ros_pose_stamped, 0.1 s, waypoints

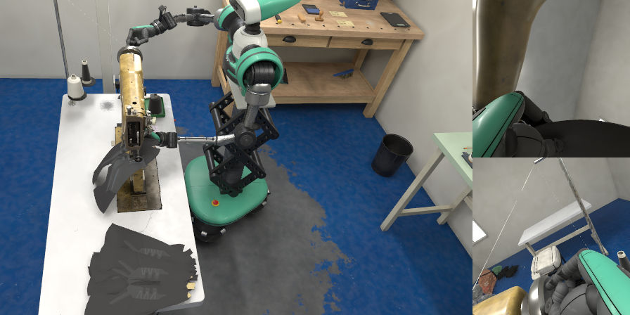R 530 -53 416, 35 86 -38, 93 -37 2, 0, tips 21 44 80, 15 66 128, 6 44 75, -10 40 66, -22 39 59. L 571 325 200, 77 64 -9, -33 27 -91, 0, tips 16 -38 126, 23 -51 126, 4 -53 127, -12 -48 122, -28 -49 109. Base. Camera 574 1515 1367, -27 -66 -71, -96 21 16
right_pose: {position: {x: 0.5299, y: -0.0531, z: 0.4164}, orientation: {x: -0.685, y: -0.469, z: -0.466, w: 0.307}}
right_gripper: {position: 0.0000}
right_thumb: {thumb_x: 0.0210, thumb_y: 0.0443, thumb_z: 0.0804}
right_index: {index_x: 0.0155, index_y: 0.0664, index_z: 0.1284}
right_middle: {middle_x: 0.0057, middle_y: 0.0436, middle_z: 0.0750}
right_ring: {ring_x: -0.0100, ring_y: 0.0397, ring_z: 0.0662}
right_little: {little_x: -0.0224, little_y: 0.0385, little_z: 0.0595}
left_pose: {position: {x: 0.5714, y: 0.3254, z: 0.2002}, orientation: {x: -0.587, y: 0.450, z: -0.150, w: 0.656}}
left_gripper: {position: 0.0000}
left_thumb: {thumb_x: 0.0155, thumb_y: -0.0382, thumb_z: 0.1260}
left_index: {index_x: 0.0230, index_y: -0.0513, index_z: 0.1260}
left_middle: {middle_x: 0.0042, middle_y: -0.0529, middle_z: 0.1265}
left_ring: {ring_x: -0.0123, ring_y: -0.0477, ring_z: 0.1223}
left_little: {little_x: -0.0280, little_y: -0.0493, little_z: 0.1093}
base: {forward: 0.0000, left: 0.0000, turn_left: 0.000}

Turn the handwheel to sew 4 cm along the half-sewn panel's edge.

right_pose: {position: {x: 0.4998, y: -0.0391, z: 0.3690}, orientation: {x: -0.683, y: -0.474, z: -0.457, w: 0.315}}
right_thumb: {thumb_x: 0.0211, thumb_y: 0.0445, thumb_z: 0.0799}
right_index: {index_x: 0.0185, index_y: 0.0424, index_z: 0.1224}
right_middle: {middle_x: 0.0057, middle_y: 0.0435, middle_z: 0.0749}
right_ring: {ring_x: -0.0100, ring_y: 0.0394, ring_z: 0.0666}
right_little: {little_x: -0.0224, little_y: 0.0382, little_z: 0.0606}
left_pose: {position: {x: 0.5704, y: 0.3288, z: 0.1993}, orientation: {x: -0.587, y: 0.449, z: -0.154, w: 0.656}}
left_gripper: {position: 0.0001}
left_thumb: {thumb_x: 0.0166, thumb_y: -0.0590, thumb_z: 0.1189}
left_index: {index_x: 0.0201, index_y: -0.0402, index_z: 0.1221}
left_middle: {middle_x: 0.0046, middle_y: -0.0456, middle_z: 0.1230}
left_ring: {ring_x: -0.0122, ring_y: -0.0476, ring_z: 0.1220}
left_little: {little_x: -0.0278, little_y: -0.0495, little_z: 0.1093}
base: {forward: -0.0003, left: -0.0001, turn_left: 0.000}
